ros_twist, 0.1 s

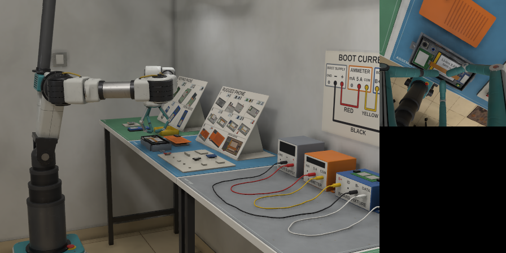R 495 -42 49, 0 3 -100, -2 -100 -3, 19, tips 0 -16 168, 14 8 168, -14 8 168. Base. Camera -232 -2102 518, 40 90 -19, 91 -41 0

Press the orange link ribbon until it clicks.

twist: {linear: {x: -0.011, y: -0.001, z: 0.015}, angular: {x: 0.00, y: 0.00, z: 0.00}}
gripper: {position: 0.019}
thumb: {thumb_x: 0.000, thumb_y: 0.000, thumb_z: 0.000}
index: {index_x: 0.000, index_y: 0.000, index_z: 0.000}
middle: {middle_x: 0.000, middle_y: 0.000, middle_z: 0.000}
cmd_vel: {linear: {x: 0.000, y: 0.000}, angular: {z: 0.00}}
